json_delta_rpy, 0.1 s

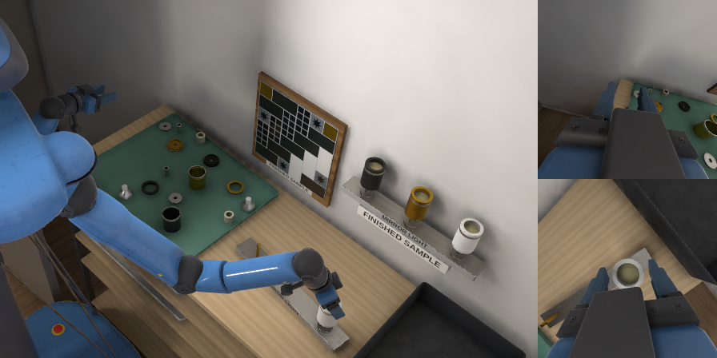R 481 -722 151, 38 -22 -90, -51 -86 0, 72. L 518 272 233, 94 12 -32, 13 -99 0, 42. Base. Camera -368 -1125 1573, 54 42 -73, 68 -73 8

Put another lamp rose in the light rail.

{"right": {"position": {"x": 0.2, "y": 0.0, "z": 6.9}}}
